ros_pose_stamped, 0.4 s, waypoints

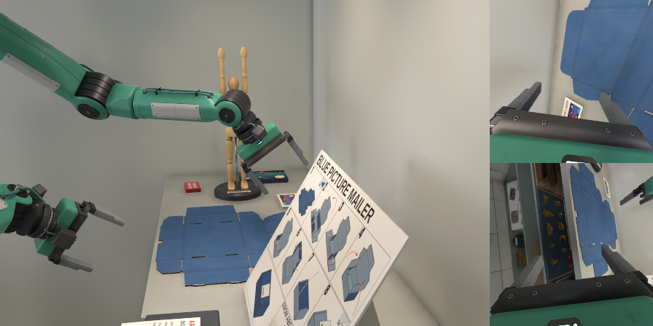R 415 5 826, 72 41 -56, 61 2 79, 110. L 830 201 896, 57 0 -82, -82 -1 -57, 110. Base. Camera 625 -1088 1266, 8 96 -25, 100 -9 -3
right_pose: {position: {x: 0.4148, y: 0.0049, z: 0.8258}, orientation: {x: 0.548, y: 0.694, z: 0.433, w: 0.174}}
right_gripper: {position: 0.1100}
left_pose: {position: {x: 0.8296, y: 0.2008, z: 0.8955}, orientation: {x: -0.679, y: 0.672, z: -0.209, w: 0.211}}
left_gripper: {position: 0.1100}
base: {forward: 0.0000, left: 0.0000, turn_left: 0.000}

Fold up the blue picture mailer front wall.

left_pose: {position: {x: 0.8291, y: 0.1958, z: 0.8355}, orientation: {x: -0.658, y: 0.664, z: -0.252, w: 0.251}}
base: {forward: -0.0006, left: -0.0007, turn_left: -0.001}
